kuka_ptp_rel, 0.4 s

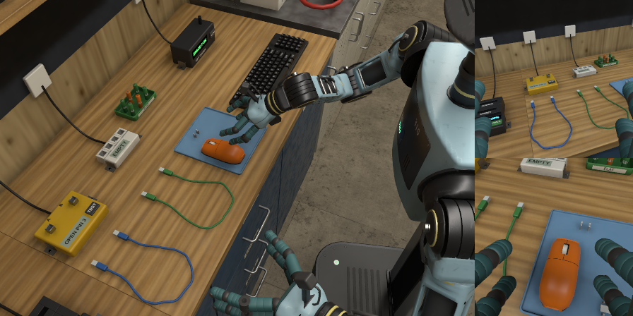R joints 24 27 -37 130 2 -95 137, 511 -136 144, 76 -3 -65, -5 -100 -1, 69, tips 19 -43 131, 19 43 131, -19 45 131, -19 -43 131. L joints -4 23 53 139 -90 83 -120, 407 335 318, 84 -51 -18, -53 -84 -9, 112, tips 19 66 131, 19 -66 131, -19 -66 131, -19 66 131. Torso joints 681. Base. Camera 361 608 960, 12 -61 -78, -99 -14 -4

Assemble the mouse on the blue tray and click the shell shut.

R: PTP_REL {A1 -0.66, A2 0.73, A3 0.54, A4 5.32, A5 1.05, A6 -1.85, A7 -1.74}
R: GRIP(69.6)
L: PTP_REL {A1 0.01, A2 0.02, A3 -0.08, A4 -0.04, A5 -0.05, A6 -0.03, A7 -0.01}
